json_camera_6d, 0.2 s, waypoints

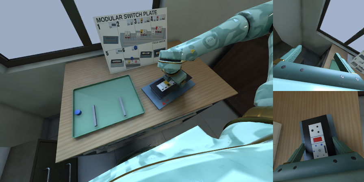R 207 -65 496, 44 20 88, 56 70 -44, 93. L -487 32 25, -48 -27 84, 78 -57 26, 110. Base. Head -23 57. Camera 1189, 0 -54 -84
{"right": {"position": [0.207, -0.065, 0.496], "rotation": [0.706, -0.681, -0.194, 0.557, 0.703, -0.442], "gripper": 0.093}, "left": {"position": [-0.487, 0.032, 0.025], "rotation": [-0.411, -0.772, -0.484, 0.777, -0.575, 0.256], "gripper": 0.110}, "base": [0.000, 0.000, 0.000], "head": [-0.398, 1.001]}

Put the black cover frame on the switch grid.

{"right": {"position": [0.206, -0.065, 0.495], "rotation": [0.708, -0.681, -0.190, 0.557, 0.703, -0.442], "gripper": 0.083}, "left": {"position": [-0.488, 0.032, 0.026], "rotation": [-0.411, -0.773, -0.484, 0.777, -0.575, 0.256], "gripper": 0.110}, "base": [0.000, 0.000, 0.000], "head": [-0.396, 1.000]}
